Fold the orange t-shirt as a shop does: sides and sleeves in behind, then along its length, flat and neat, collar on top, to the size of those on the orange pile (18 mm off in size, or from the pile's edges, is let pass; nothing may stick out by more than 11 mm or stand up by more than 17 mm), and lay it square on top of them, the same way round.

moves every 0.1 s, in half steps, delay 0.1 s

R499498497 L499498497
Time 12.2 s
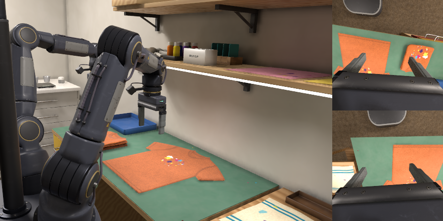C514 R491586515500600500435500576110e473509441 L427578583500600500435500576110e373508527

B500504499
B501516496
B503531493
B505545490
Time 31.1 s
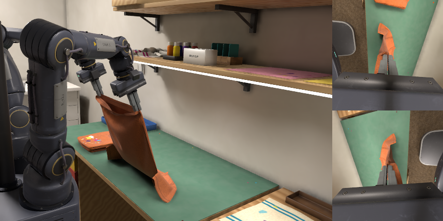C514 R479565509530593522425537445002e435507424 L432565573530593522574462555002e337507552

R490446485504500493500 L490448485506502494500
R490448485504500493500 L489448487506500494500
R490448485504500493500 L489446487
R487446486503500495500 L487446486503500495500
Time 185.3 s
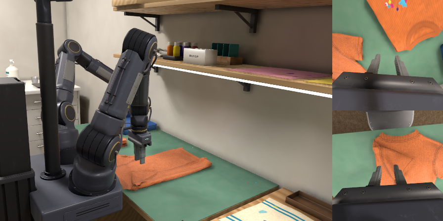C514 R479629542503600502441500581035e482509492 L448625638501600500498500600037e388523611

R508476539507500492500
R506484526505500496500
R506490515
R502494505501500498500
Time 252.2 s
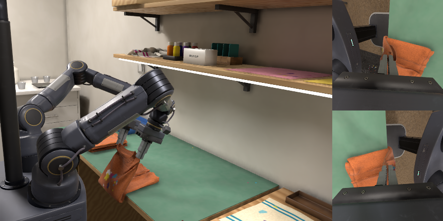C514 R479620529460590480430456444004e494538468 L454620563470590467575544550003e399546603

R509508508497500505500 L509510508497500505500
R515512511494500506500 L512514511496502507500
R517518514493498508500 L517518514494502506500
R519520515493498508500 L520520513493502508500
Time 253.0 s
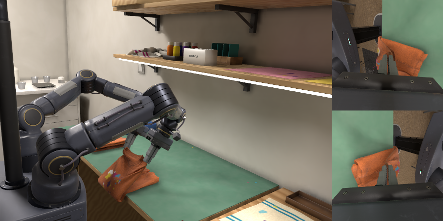C514 R486628535451583473435445447004e499550478 L461628569461583462570554546003e409556602

R520522513493500508500 L519522515493500508500
R520522513493500508500 L520522513495500509500
R519524515493498508500 L520524513495502509500
R521524516495498509500 L519524515495502509500
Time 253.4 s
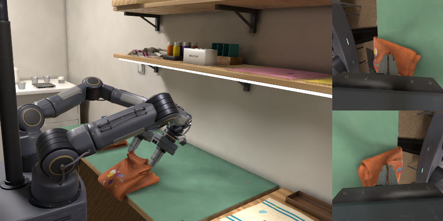C514 R492634539446578468440438449004e500561487 L467633573454578458566562542003e418566599

R519524515495498509500 L519524515493502508500
R518526513493500508500 L520526513493502508500
R516526512494500506500 L518526513495500509500
R516528512494500506500 L515528513496500507500
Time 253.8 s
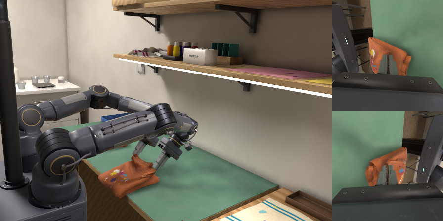C514 R495639542442574465444433452004e499569493 L471638576450574455563567539003e423573596

R515526511494498506500 L513526510496502507500
R511524509496498507500 L509524508496502507500e536534461
R507516504 L505518503497500505500e533514461
R504510500497500501500e486520522 L503510502e526500466
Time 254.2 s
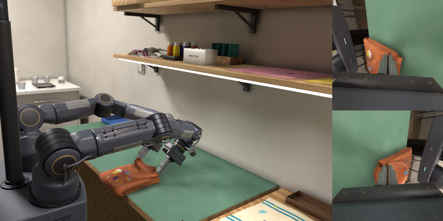C514 R499644544439570463448429453004e496579501 L474644578446570453560571536003e431582590

Re487510518 L502502501e516500479
R497500501 Le508504491
hold
hold
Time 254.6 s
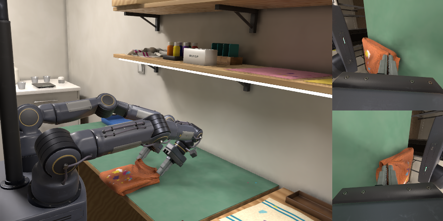C514 R499645545439569462447428454004e494581504 L474645578446569453560572536003e434581586

hold
hold
R497498496
L497498498
R497498496
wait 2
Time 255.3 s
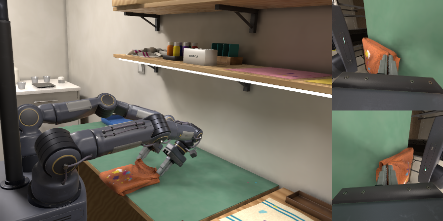C514 R499645545439569462447428454004e495581503 L474645578446569453560572536003e434581586

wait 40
L497500498
R498500499 L498502499
R502502501503500499500 L499502502501500498500
R503504502 L501504503502500497500
R503504502504500497500 L503504504502500497500
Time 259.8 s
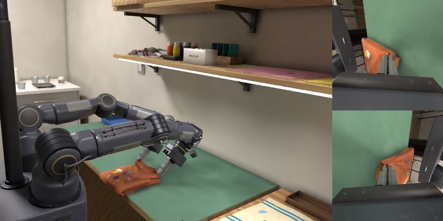C514 R500646545439570463447429453004e494581504 L475646579446570453560571537003e434581586

R502504501503500495510 L501502503502500497510
R501500498503500495506 L500500500502500497507
R499496497502500497514 L500496500502500497515
R500494500 L500496500502500497500
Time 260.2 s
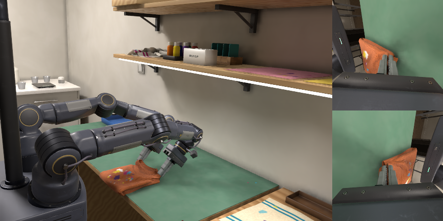C514 R500646545441572464445431452004e495580503 L475646579448572454562569538010e433581586

R498494499503500499516 L498494499502500497512
R498494499504500497500 L498492499503500495500
R500490500504502493504 L500490500506500494500
R506488506506502490500 L506488506507498492500
